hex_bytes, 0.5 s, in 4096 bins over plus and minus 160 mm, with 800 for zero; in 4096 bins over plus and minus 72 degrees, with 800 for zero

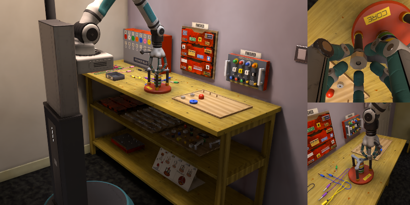R 27 544 2081, 0 100 0, 79 0 62, 38, tips 0 -26 147, 26 -8 146, 16 21 146, -16 22 147, -25 -8 146. Base. Camera 704, 0 35 94, 100 -1 0

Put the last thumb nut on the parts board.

7FD7FB8028037F6E4AC2A800800800800800800800800800800800800800800800800800800
